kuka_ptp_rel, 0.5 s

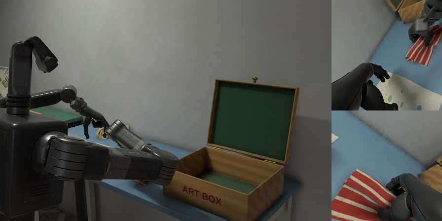R joints 79 12 -77 94 32 -98 85, 552 8 15, 0 0 -100, 97 -22 0, 36, tips 16 22 124, 21 74 125, 4 73 125, -12 71 122, -28 70 109. L joints 93 64 -75 106 85 -63 7, 538 257 122, 0 0 -100, -82 57 0, 60, tips 15 -9 125, 24 -84 125, 6 -84 126, -10 -40 66, -21 -39 59. Torso joints 172. Base. Camera -420 -942 615, 75 62 -25, 63 -77 -1

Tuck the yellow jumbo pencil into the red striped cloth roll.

R: PTP_REL {A1 0.77, A2 0.00, A3 0.87, A4 0.63, A5 0.75, A6 -1.20, A7 -0.39}
R: GRIP(15.1)
R: SET_index({index_x 0.1, index_y -1.1, index_z 0.1})
R: SET_middle({middle_x 0.0, middle_y -1.4, middle_z -0.5})
R: SET_ring({ring_x -0.1, ring_y -1.1, ring_z -0.4})
L: PTP_REL {A1 -0.01, A2 0.04, A3 0.00, A4 0.06, A5 -0.01, A6 0.02, A7 0.02}
